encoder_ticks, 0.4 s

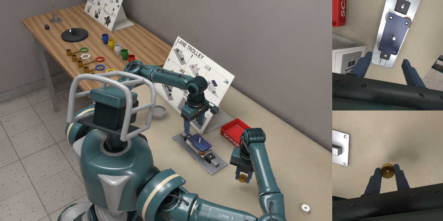R joints 107 69 -87 119 -75 103 -151, 368 -294 64, -1 1 -100, 39 -92 -1, 29. L joints 109 12 -84 92 109 -100 -10, 400 -14 110, 0 1 -100, -100 4 0, 68. Torso joints 247. Base. Camera -360 -650 1029, 52 55 -65, 73 -69 0
3265,2834,1053,3400,1196,3220,330,29,3285,2185,1097,3091,3285,913,1933,68,247,0,0,2048

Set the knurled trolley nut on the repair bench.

3200,2869,1015,3429,1125,3150,324,42,3296,2099,1093,3020,3288,920,1894,68,247,0,0,2048
